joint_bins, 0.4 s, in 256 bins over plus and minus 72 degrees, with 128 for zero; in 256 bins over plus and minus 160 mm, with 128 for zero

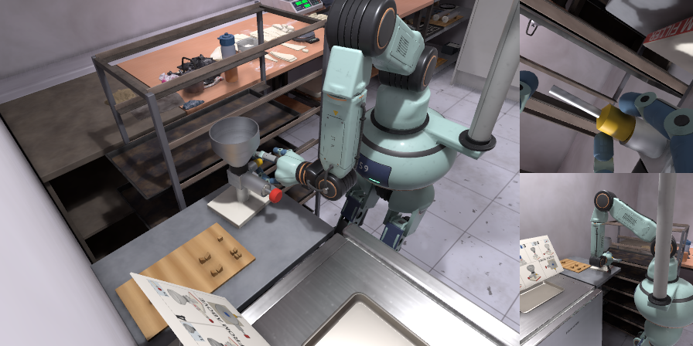R joints -13 47 126 -86 77 89, 387 -154 106, 17 -95 -25, 99 17 2, 62, tips 0 -69 147, 22 8 150, -22 10 150. Torso joints 312. Base. Camera 850 489 743, -44 -62 -65, -78 62 -6

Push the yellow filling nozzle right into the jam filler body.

128 128 128 128 128 128 128 128 128 128 132 133 127 124 132 127 128 128 128 128
